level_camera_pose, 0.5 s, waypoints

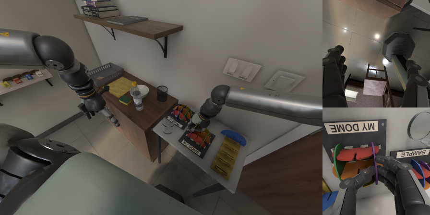R 204 573 355, -8 99 14, -77 -15 62, 0, tips 0 -9 144, 23 7 146, 0 6 146, -23 6 146. L -270 409 307, 0 100 0, 91 0 -41, 126, tips 0 76 145, 23 -74 147, 0 -74 147, -23 -74 147. Base. Camera 1461, 0 74 68, 100 0 0
R551643339492599514423485562000t500500500i500500500m500500500r500500500 L432602327500600500591500459126t500500500i500500500m500500500r500500500 B500500500

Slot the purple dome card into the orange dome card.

R551647339492599514423485562000t500522487i500487494m500485493r500488494 B499499500
